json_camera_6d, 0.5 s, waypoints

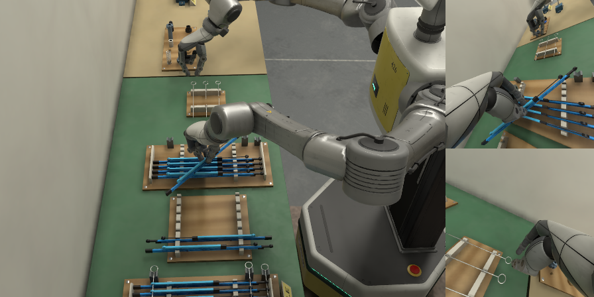R -98 -247 1583, -1 83 55, -100 -2 2, 4, tips 16 36 134, 17 65 136, 7 47 80, -11 43 72. L -44 22 1277, 1 71 70, 68 51 -52, 0, tips 17 -43 135, 26 -60 136, 7 -58 135, -12 -46 60. Base. Camera 1002, 0 -70 -71
{"right": {"position": [-0.098, -0.247, 1.583], "rotation": [-0.027, 0.550, -0.835, -1.000, -0.020, 0.019], "gripper": 0.004, "thumb": [0.016, 0.036, 0.134], "index": [0.017, 0.065, 0.136], "middle": [0.007, 0.047, 0.080], "ring": [-0.011, 0.043, 0.072]}, "left": {"position": [-0.044, 0.022, 1.277], "rotation": [0.730, -0.486, 0.481, 0.684, 0.510, -0.522], "gripper": 0.000, "thumb": [0.017, -0.043, 0.135], "index": [0.026, -0.060, 0.136], "middle": [0.007, -0.058, 0.135], "ring": [-0.012, -0.046, 0.060]}, "base": [0.000, 0.000, 0.000]}

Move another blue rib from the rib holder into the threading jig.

{"right": {"position": [-0.098, -0.247, 1.583], "rotation": [-0.027, 0.550, -0.835, -1.000, -0.019, 0.019], "gripper": 0.004, "thumb": [0.016, 0.037, 0.134], "index": [0.016, 0.065, 0.136], "middle": [0.007, 0.047, 0.080], "ring": [-0.010, 0.044, 0.071]}, "left": {"position": [-0.049, -0.011, 1.320], "rotation": [0.995, -0.073, 0.064, 0.096, 0.710, -0.697], "gripper": 0.000, "thumb": [0.017, -0.055, 0.131], "index": [0.024, -0.053, 0.133], "middle": [0.007, -0.051, 0.132], "ring": [-0.012, -0.046, 0.060]}, "base": [0.000, 0.000, 0.000]}
